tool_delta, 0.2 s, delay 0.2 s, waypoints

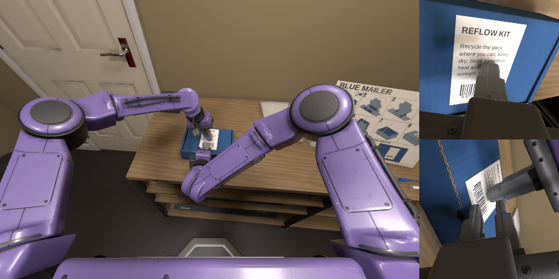R -13 517 362, 10 41 91, 5 -91 41, 18. L -1 536 433, 38 93 -3, 92 -38 -10, 0. Base. Head 0 52. Camera 622, 0 79 62, 100 0 0

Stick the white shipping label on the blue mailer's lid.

R476509477499499500502 L493505486500499501500 B500500500
